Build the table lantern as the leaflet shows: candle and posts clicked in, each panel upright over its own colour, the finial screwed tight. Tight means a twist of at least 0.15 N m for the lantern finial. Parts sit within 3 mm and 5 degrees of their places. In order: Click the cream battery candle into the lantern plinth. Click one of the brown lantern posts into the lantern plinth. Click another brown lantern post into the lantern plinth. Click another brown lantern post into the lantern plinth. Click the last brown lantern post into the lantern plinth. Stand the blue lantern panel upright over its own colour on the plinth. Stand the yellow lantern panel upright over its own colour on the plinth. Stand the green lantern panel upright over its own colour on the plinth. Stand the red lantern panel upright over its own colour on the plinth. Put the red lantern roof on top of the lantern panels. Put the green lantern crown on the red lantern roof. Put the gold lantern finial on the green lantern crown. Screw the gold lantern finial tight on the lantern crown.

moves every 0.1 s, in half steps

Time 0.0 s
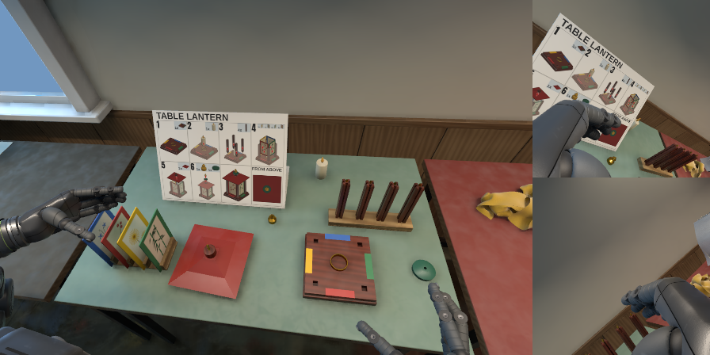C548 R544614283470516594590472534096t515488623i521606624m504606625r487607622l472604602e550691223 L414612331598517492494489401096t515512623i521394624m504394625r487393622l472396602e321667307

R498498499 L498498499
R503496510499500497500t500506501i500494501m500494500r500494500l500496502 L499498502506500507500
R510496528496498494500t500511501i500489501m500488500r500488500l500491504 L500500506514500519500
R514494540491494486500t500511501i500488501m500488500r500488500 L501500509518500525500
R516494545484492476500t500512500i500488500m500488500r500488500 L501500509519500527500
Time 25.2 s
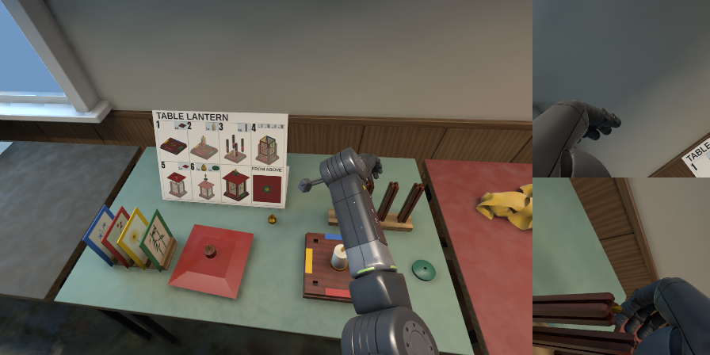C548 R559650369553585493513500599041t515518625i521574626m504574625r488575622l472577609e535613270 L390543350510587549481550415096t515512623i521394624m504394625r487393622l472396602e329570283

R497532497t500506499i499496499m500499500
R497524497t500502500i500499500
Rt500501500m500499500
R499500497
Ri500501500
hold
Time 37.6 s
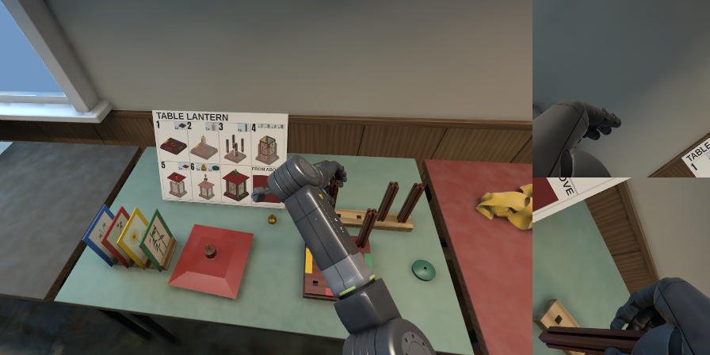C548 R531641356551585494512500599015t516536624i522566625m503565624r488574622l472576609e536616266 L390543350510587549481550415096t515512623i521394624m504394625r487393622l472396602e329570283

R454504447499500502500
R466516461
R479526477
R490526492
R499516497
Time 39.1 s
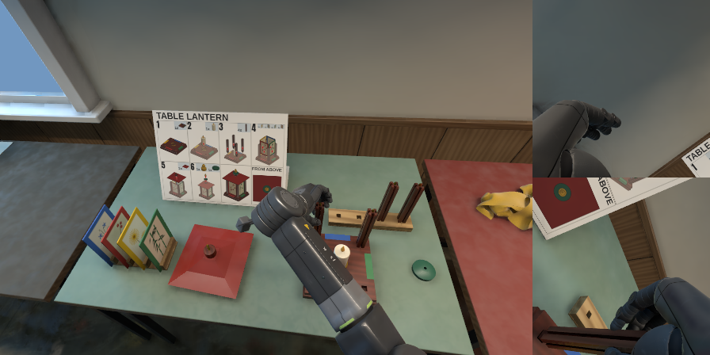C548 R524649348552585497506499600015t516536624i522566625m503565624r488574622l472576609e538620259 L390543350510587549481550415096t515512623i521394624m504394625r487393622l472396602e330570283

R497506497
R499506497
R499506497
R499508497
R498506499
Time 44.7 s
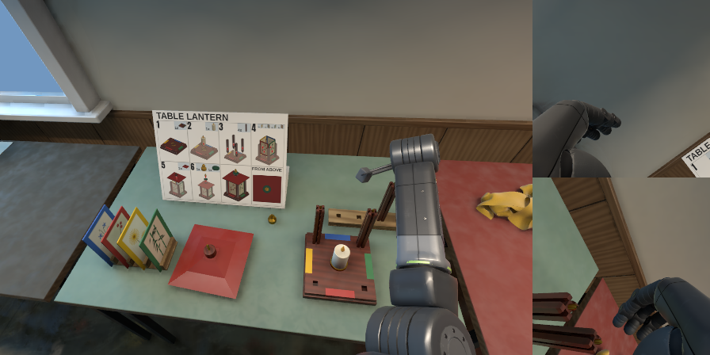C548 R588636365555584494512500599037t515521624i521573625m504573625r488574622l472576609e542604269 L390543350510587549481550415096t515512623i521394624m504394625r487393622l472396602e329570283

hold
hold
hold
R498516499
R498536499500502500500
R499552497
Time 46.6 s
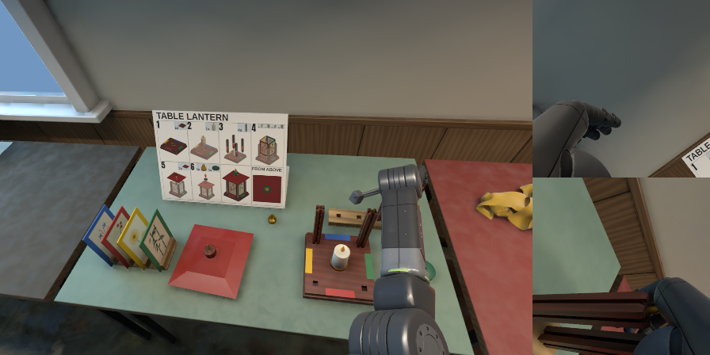C548 R588656365554584493513500599032t515524625i522571626m504572626r488574622l472576609e538610270 L390543350510587549481550415096t515512623i521394624m504394625r487393622l472396602e329570283

Rt501516497i501491498m500492497
Rt502517496i500492498m500492497
Rt502514497i500492498m500492497
Rt501515496
Rt501516495
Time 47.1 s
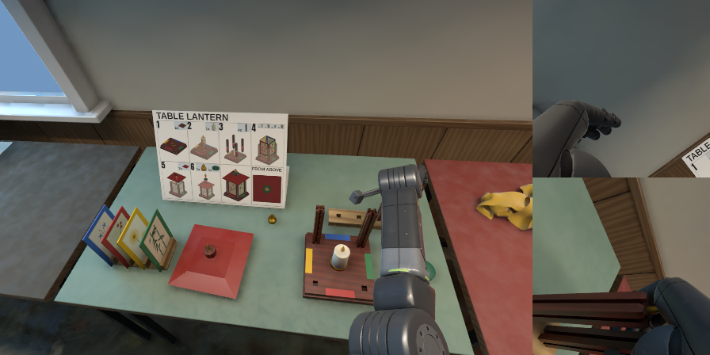C548 R588655365554584493513500599015t517535624i523565624m504565623r488574622l472576609e538610270 L390543350510587549481550415096t515512623i521394624m504394625r487393622l472396602e329570283

Rt500516495m500493497
Rt499516495
Ri499492497
hold
hold
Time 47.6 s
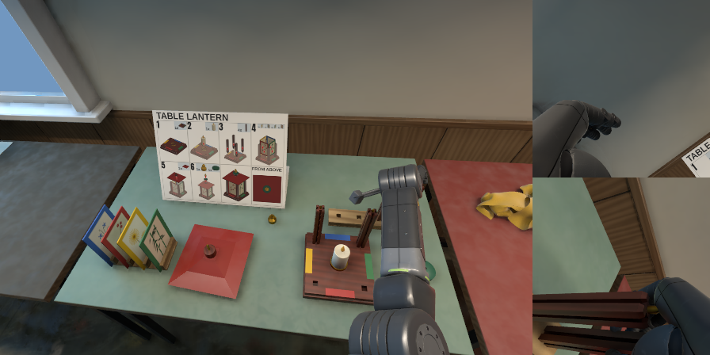C548 R588656365554584493513500599015t515535624i523565624m503565623r488574622l472576609e538610270 L390543350510587549481550415096t515512623i521394624m504394625r487393622l472396602e329570283

R496476499
R496454494
R491440473
R485444447e548482439
R480456421
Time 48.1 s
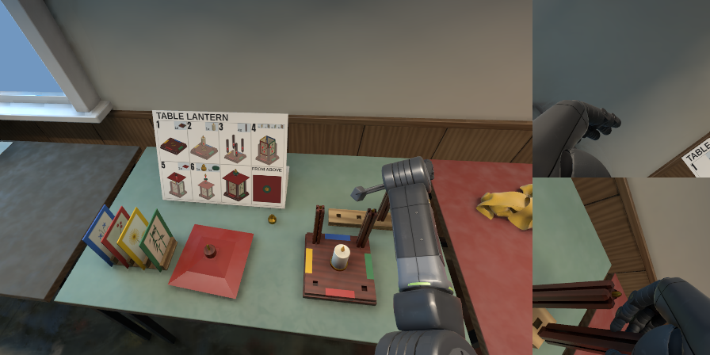C548 R586644358555583493513500599015t515535624i523565623m503565623r488574622l472576609e544607262 L390543350511587549481550415096t515512623i521394624m504394625r487393622l472396602e329570283

R474472408
R472484420e549448421
R473488438e537442439
R474492447e528442451
R473494450497500503500e521452459
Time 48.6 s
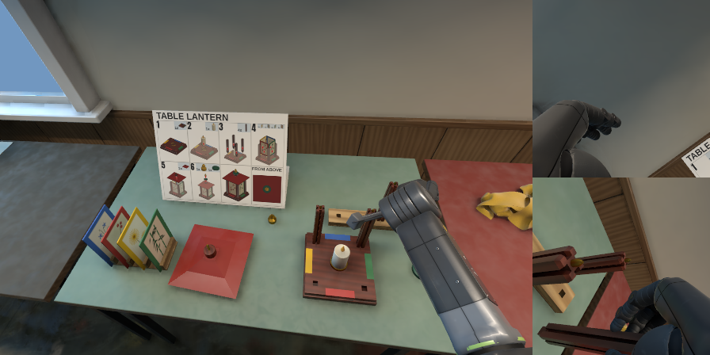C548 R580641340555583494512500599015t515535624i523565623m503565623r488574622l472576609e557594242 L390543350511587549481550415096t515512623i521394624m504394625r487393622l472396602e329570283

R463494448e509494456
R452492442e499534450
R448490436
R434486435
R421488438
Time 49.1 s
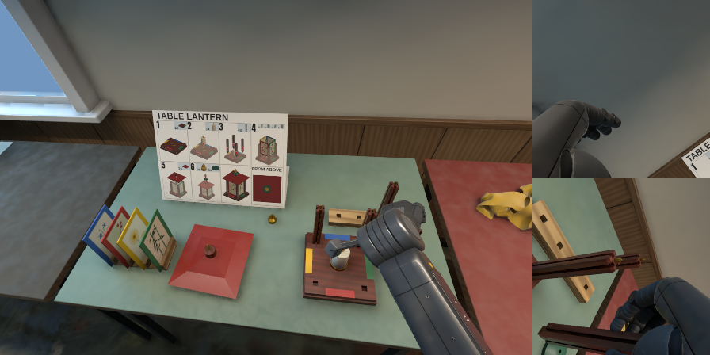C548 R565639324554584493512500599015t515535624i523565623m503565623r488574622l472576609e556600229 L390543350510587549481550415096t515512623i521394624m504394625r487393622l472396602e329570283

R418496446
R424506452
R439520463e493512484
R460532475497500501500
R479534487
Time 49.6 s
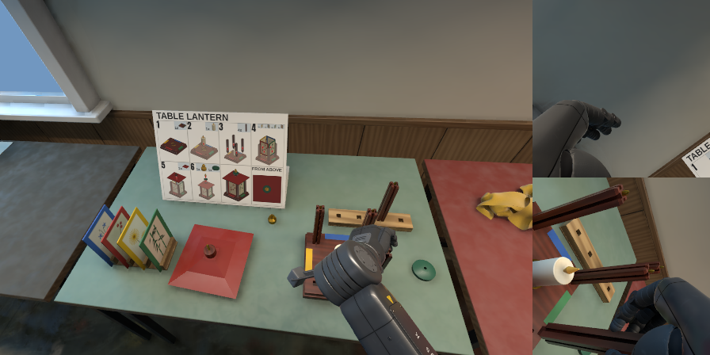C548 R550644314554584492512501599015t515535624i523565623m503565623r488574622l472576609e554606223 L390543350510587549481550415096t515512623i521394624m504394625r487393622l472396602e329570283

R493530497
R497516501
hold
hold
hold
R498500499500504500500
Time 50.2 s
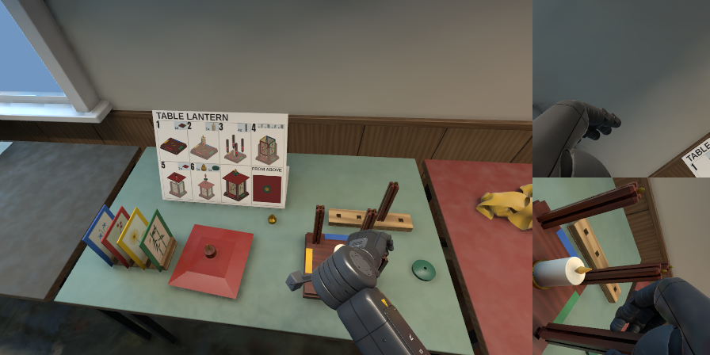C548 R550647315554584492512502599015t515535624i523565623m503565623r488574622l472576609e554607223 L390543350510587549481550415096t515512623i521394624m504394625r487393622l472396602e329570283

R499504502498508499500
R499504502496508499500
R500502500
R498504499
R496506499
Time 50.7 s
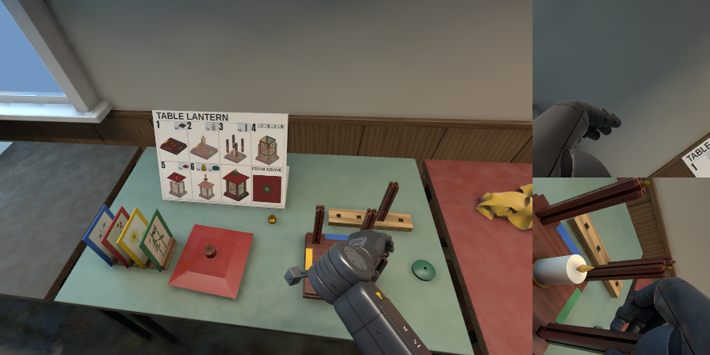C548 R550649315554584488517503599015t515535624i523565623m503565623r488574622l472576609e554607225 L390543350510587549481550415096t515512623i521394624m504394625r487393622l472396602e329570283

R498506499
R498506499
R498508499
R499508497
R499508497
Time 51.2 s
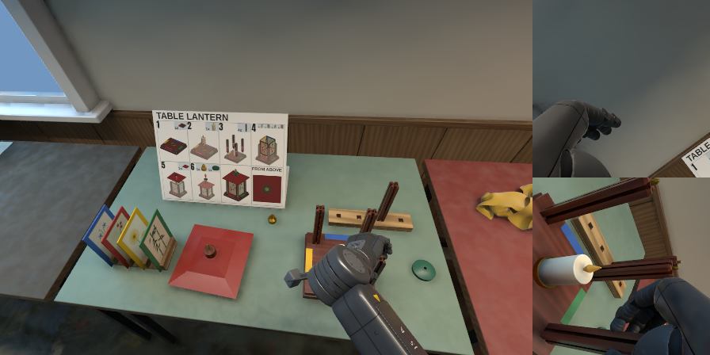C548 R550652315554584488517503599015t515535624i523565623m503565623r488574622l472576609e553608225 L390543350510587549481550415096t515512623i521394624m504394625r487393622l472396602e329570283

R498506499
R498504499
R499506497
R499508497e502496501
R499508497
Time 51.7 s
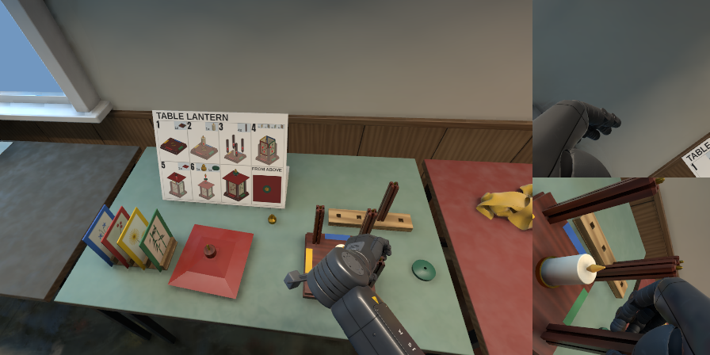C548 R550653315554583489517503599015t514535624i522564623m503565622r488574622l472576609e553608225 L390543350511587549481550415096t515512623i521394624m504394625r487393622l472396602e329570283

R498498499
hold
hold
hold
hold
hold
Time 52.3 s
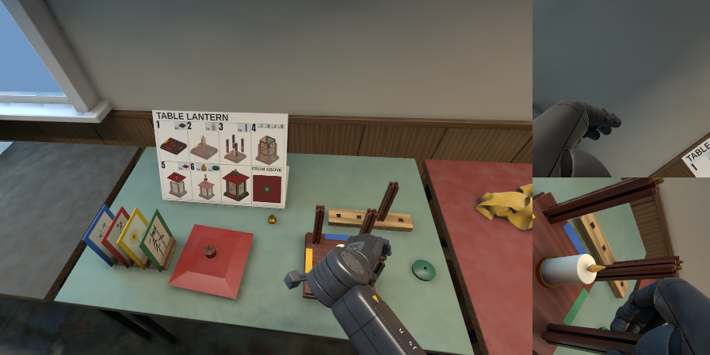C548 R550653315554584488517503599015t514535624i522564623m503565622r488574622l472576609e553607225 L390543350510587549481550415096t515512623i521394624m504394625r487393622l472396602e330570283

R501498498
R499496497
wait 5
R500496500
R500494500
hold
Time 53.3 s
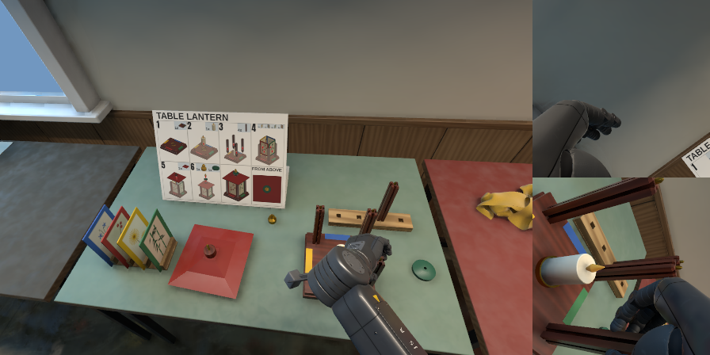C548 R550652315554584488517503599016t515534624i523565623m503565623r488574622l472576609e554607225 L390543350510587549481550415096t515512623i521394624m504394625r487393622l472396602e329570283

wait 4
Rt500508498i500496499m500497499
Rt499500500i499500500m500499500
Rt500499500i500501500m500501500r500501500l500501500
R496494499t500499500i500502500m500502500r500502500l500502500
R487480499t500499500i501502500m500503500r500503500l500503500
R475462503t500498499i500503500m500503500r500504500l500504500
R468442511t500488499i500507501m500507501r500505500l500505500
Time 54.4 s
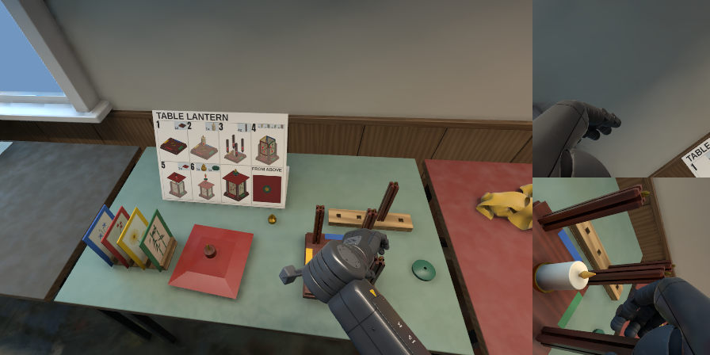C548 R547647316554584488517503599022t515531624i523568623m503569623r488578622l472580609e554606227 L390543350510587549481550415096t515512623i521394624m504394625r487393622l472396602e329570283

R470428522t500489500i499507502m500506502r500503500l500503500
R492424542i499504501m501504502r500499500l500500499
R520428562502498501500r500497500l500497500
R542440577i499499500r500496500l500496500
R553454584502498501500r500496500l500496500
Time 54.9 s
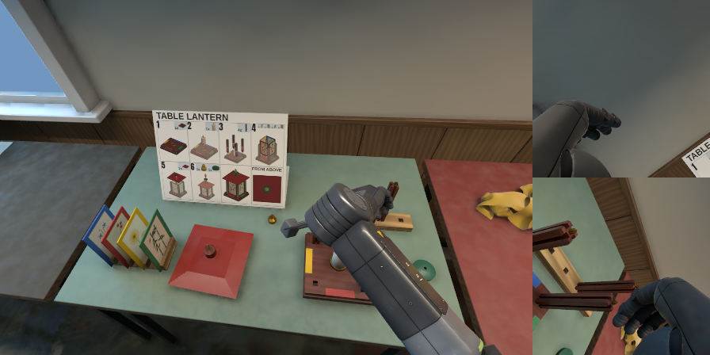C548 R551629331554584489516503599038t515520624i522573625m504574625r488576622l472579609e556597241 L390543350510587549481550415096t515512623i521394624m504394625r487393622l472396602e329570283

R556472585503498499500i499500501l500496500
R556486587504496500500
R559494590l500499500
R557498590
R551500583504496500500
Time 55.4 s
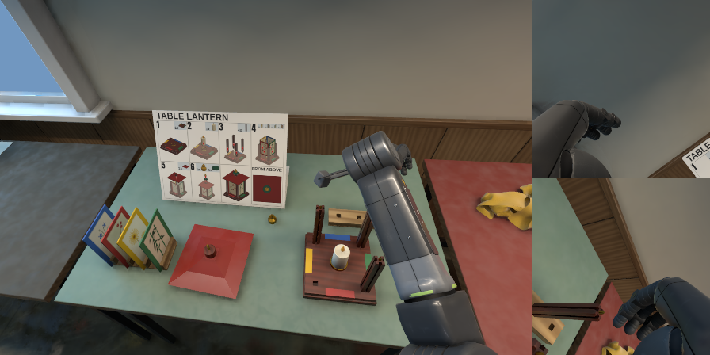C548 R566626356553584491514501599038t515520624i521573626m504574625r488574622l472576609e548603259 L390543350510587549481550415096t515512623i521394624m504394625r487393622l472396602e329570283

R546506574
R534522555
R522536537
R510540517
R501534503
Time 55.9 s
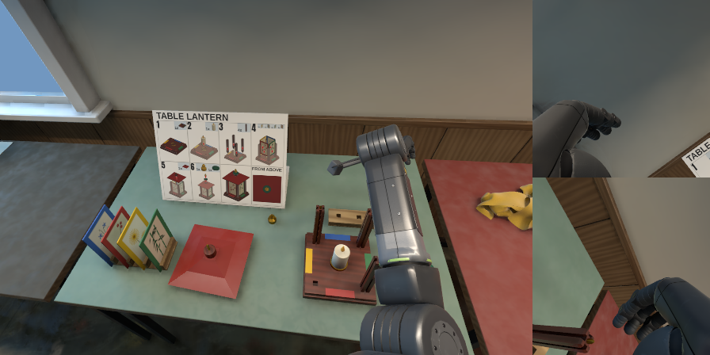C548 R574634367553584493513500599038t515520624i521573626m504574625r488574622l472576609e541605270 L390543350510587549481550415096t515512623i521394624m504394625r487393622l472396602e329570283

R499520497
hold
hold
hold
R497518497
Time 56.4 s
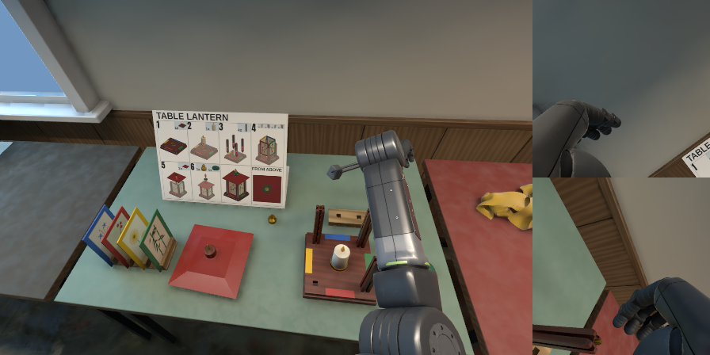C548 R574636367554584493513500599038t515520624i521573626m504574625r488574622l472576609e540606269 L390543350510587549481550415096t515512623i521394624m504394625r487393622l472396602e329570283

R497538497
R496552499
R498558499
R498554499
R497546497
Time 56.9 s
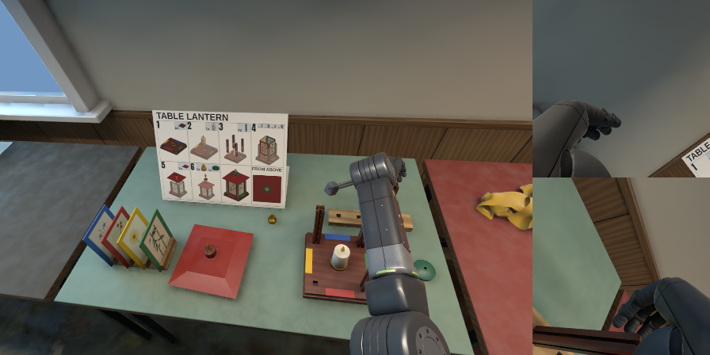C548 R573651367553584493513500599038t515520624i521573626m504574625r488574622l472576609e538611269 L390543350510587549481550415096t515512623i521394624m504394625r487393622l472396602e329570283

R497532497
R497522497
R496510499
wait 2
R499496497
Rt501507500i500494500m500496501
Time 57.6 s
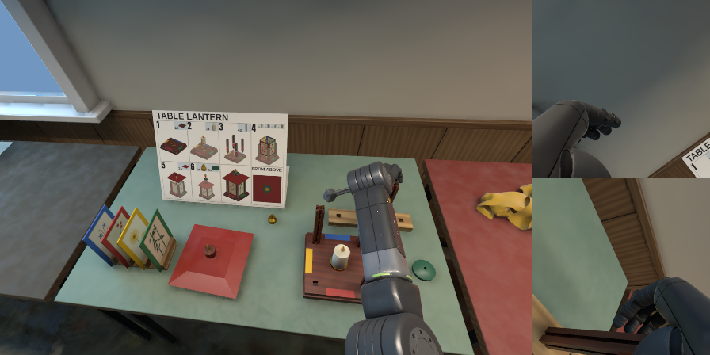C548 R573656367553584493513500599038t515520624i521573626m504574625r488574622l472576609e537613269 L390543350510587549481550415096t515512623i521394624m504394625r487393622l472396602e329570283

Rt500510500i502495500m499495500
Rt502516497i502491498m500492497
Rt502517497i501491498m500492497
Rt503516496i500492498m500492497
Rt502515496i499492498m500492497
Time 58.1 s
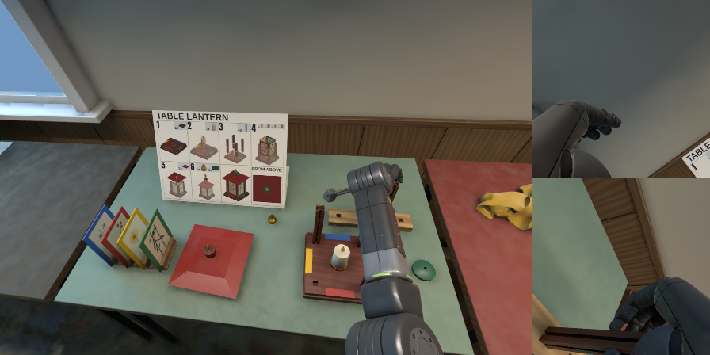C548 R573656367553584493513500599016t517534623i523565625m504566623r488574622l472576609e537613268 L390543350510587549481550415096t515512623i521394624m504394625r487393622l472396602e329570283

Rt501516495
Rt500517495
Rt499517494
Ri499491497
hold
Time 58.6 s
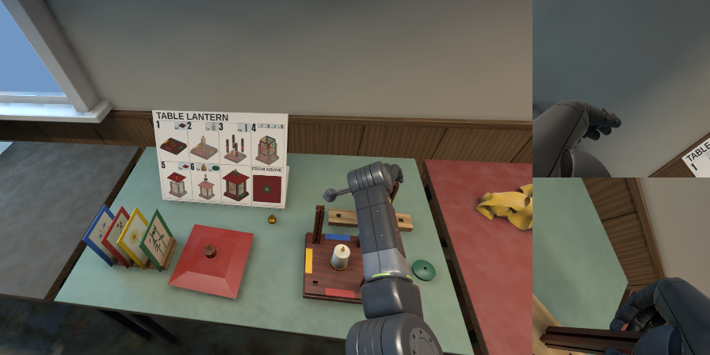C548 R573656367553584493513500599015t516535624i522565625m504565623r488574622l472576609e537613268 L390543350510587549481550415096t515512623i521394624m504394625r487393622l472396602e329570283

hold
R499474497
R497450497501498498500
R489426496501494498500
R478414491500490500500
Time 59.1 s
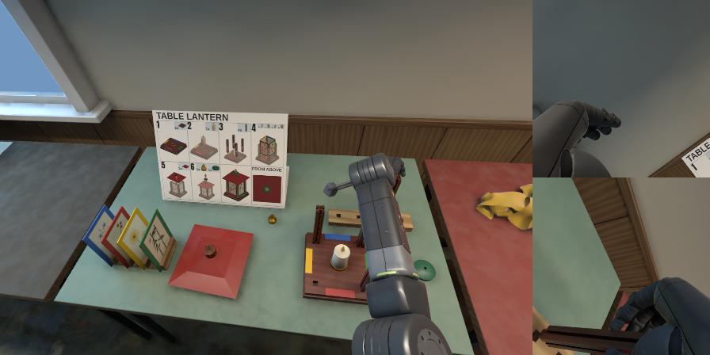C548 R573647367554584495511500599015t515535624i522565625m504565623r488574622l472576609e539610268 L390543350510587549481550415096t515512623i521394624m504394625r487393622l472396602e329570283

R468406487500480500500
R461406484498468499500
R457408483497464501500
R455408484497462501500
R453412483500462500500
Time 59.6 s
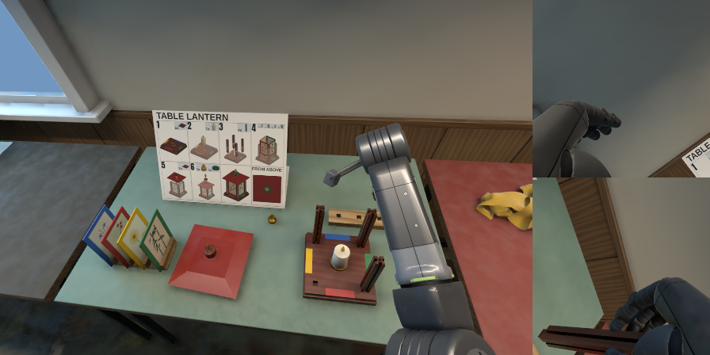C548 R562623364554584509483501599015t515535624i522565625m504565623r488574622l472576609e547602262 L390543350510587549481550415096t515512623i521394624m504394625r487393622l472396602e329570283

R452412481500462500500
R449416477499462502500
R445420471499462502500
R438432460497462501500
R434444450500462500500
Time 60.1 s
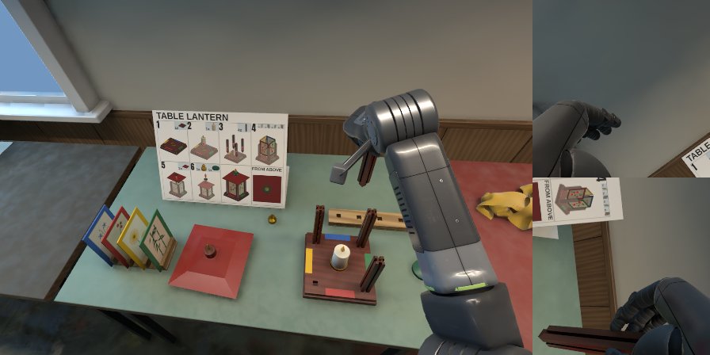C548 R548602358548584526450501587015t515535624i522565625m504565623r488574622l472576609e552593257 L390543350510587549481550415096t515512623i521394624m504394625r487393622l472396602e329570283

R432466438500462500500
R432488434499462502500e525478439
R439512437497464501500e506526457
R451528439497466501500e492564471
R462546439497466501500e482586469
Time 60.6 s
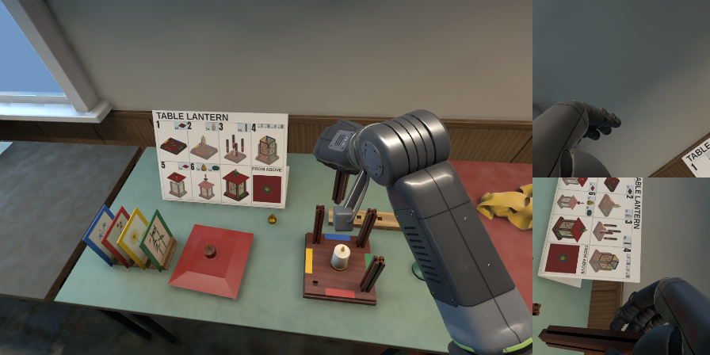C548 R531601342536584541424501565015t515535624i522565625m504565623r488574622l472576609e555596245 L390543350510587549481550415096t515512623i521394624m504394625r487393622l472396602e329570283

R470558441497466501500
R475570438497464501500
R481578441497462501500
R486582445498462499500
R487584447500462500500
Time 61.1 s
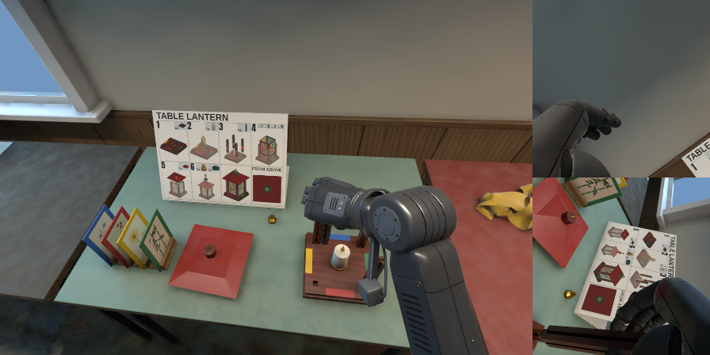C548 R525620327521584550406502535015t515535624i522565625m504565623r488574622l472576609e548617233 L390543350511587549481550415096t515512623i521394624m504394625r487393622l472396602e329570283

R489584452497466501500
R491582458497472501500
R492574467498480499500
R492564477500488500500
R494550487
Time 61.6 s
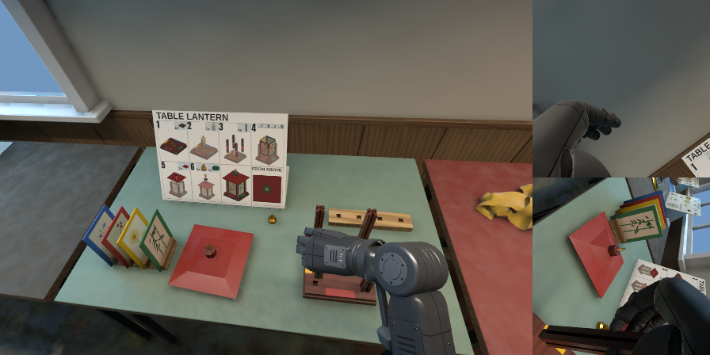C548 R522641318508584553401502513015t515535624i522565625m504565623r488574622l472576609e541627222 L390543350510587549481550415096t515512623i521394624m504394625r487393622l472396602e329570283

R496538494
R497524497498500499500
R498510499
hold
hold
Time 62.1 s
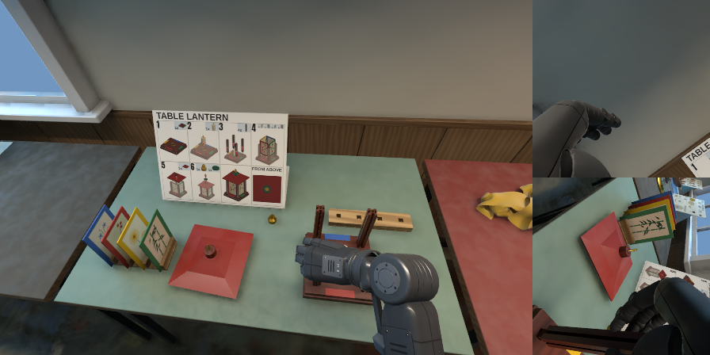C548 R522647317508585553401502512015t515535624i522565625m504565623r488574622l472576609e539629220 L390543350510587549481550415096t515512623i521394624m504394625r487393622l472396602e329570283

hold
R498498499502500501500
R500502500503502503500
R500504500
R498504499
R498506499
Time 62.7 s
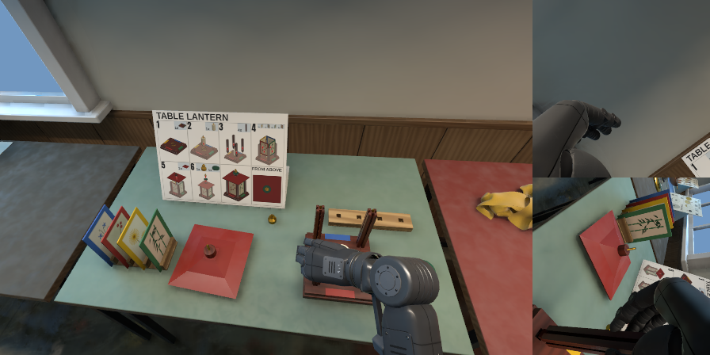C548 R522649317507584554401500513015t515535624i522565625m504565623r488574622l472576609e538630220 L390543350510587549481550415096t515512623i521394624m504394625r487393622l472396602e329570283

R498506499
R499506497
R499508497
R498508499
R496508499
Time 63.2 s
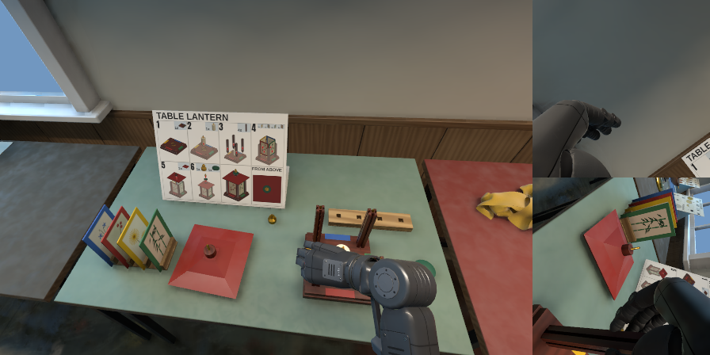C548 R522651317507584553401500513015t515535624i522565625m504565623r488574622l472576609e537631219 L390543350510587549481550415096t515512623i521394624m504394625r487393622l472396602e329570283

R498506499
R498506499
R498504499
R498506499
R498508499
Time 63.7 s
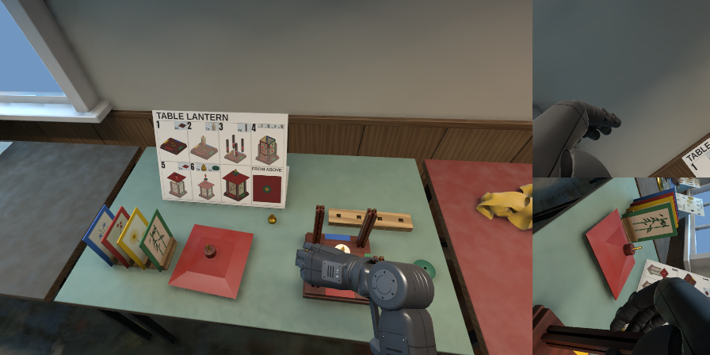C548 R522653317507584554401500513015t515535624i522565625m504565623r488574622l472576609e536632219 L390543350510587549481550416096t515512623i521394624m504394625r487393622l472396602e329570283

R500508500
R500498500
hold
hold
hold
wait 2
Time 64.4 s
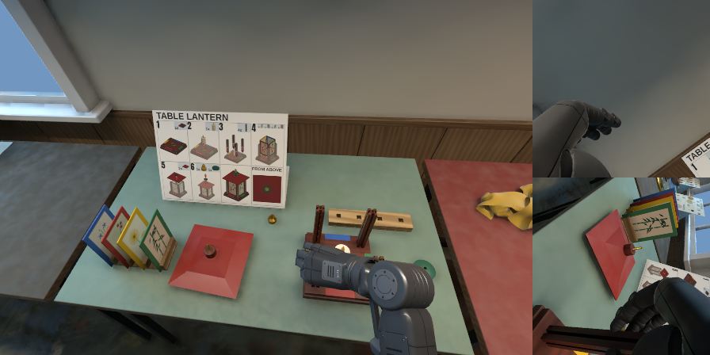C548 R522653317507584553401500513015t515535624i522565625m504565623r488574622l472576609e536632219 L390543350510587549481550415096t515512623i521394624m504394625r487393622l472396602e330570283

R498498499
R498496499
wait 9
R500496500
hold
hold
hold
hold
hold
hold
Rt500508498i500495499m500496499
Rt500499500i500499500m500499500
Ri500501500m500501500r500501500l500501500
Rt500498500i500502500m500502500r500502500l500502500
Rt500498500i500502500m500502500r500503500l500503500
Rt500497500i500502500m500502500r500504500l500504500
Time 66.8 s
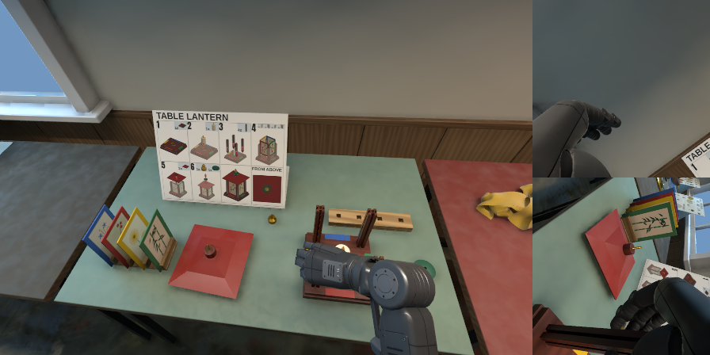C548 R523652317507584554401500513021t516533624i523568625m504568624r488576622l472578609e537631219 L390543350510587549481550415096t515512623i521394624m504394625r487393622l472396602e330570283

Rt500491500i499506500m500506501r500504500l500504500
Rt500490500m500507501r500502500l500502500
Ri499504500m500505501r500499500l500499500
Ri499500500m500501501r500497500l500496500
Rt500498500m500498500r500496500l500495500
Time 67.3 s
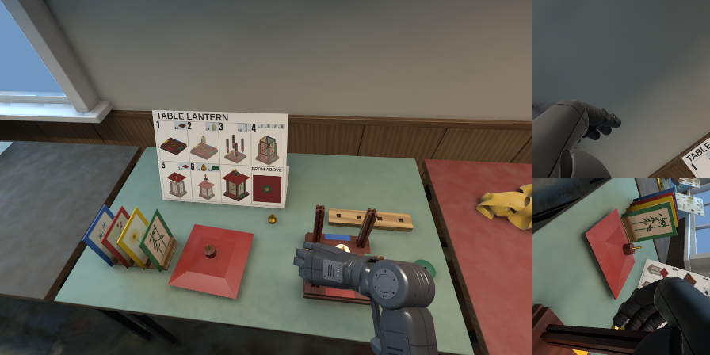C548 R522652317507584554401500513036t515523624i521573625m503575625r488577622l472578609e537631219 L390543350510587549481550415096t515512623i521394624m504394625r487393622l472396602e329570283

Rm501497500r500495500l500496500
R497488492
R494470483
R487452473l500499500
R476440469
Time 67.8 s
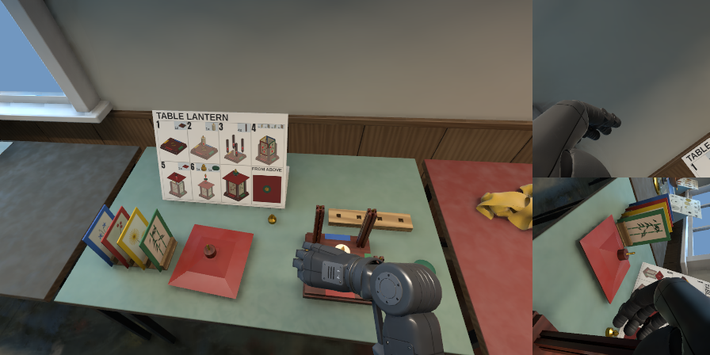C548 R521645313507584554401500513035t515522624i521573625m504572625r488573622l472575609e537630217 L390543350510587549481550415096t515512623i521394624m504394625r487393622l472396602e329570283

R451444478
R421460498
R401476516
R395486527
R394490529e497506561
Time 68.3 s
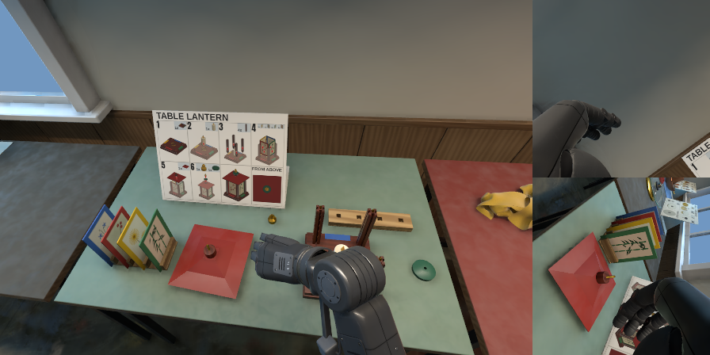C548 R498638315508584553401501513036t515522624i521573625m504572625r488573622l472575609e539629223 L390543350510587549481550415096t515512623i521394624m504394625r487393622l472396602e329570283

R393492530e490510569
R396492529e480514576
R394492529e469518582
R393494530e455522585
R393494530e441524584
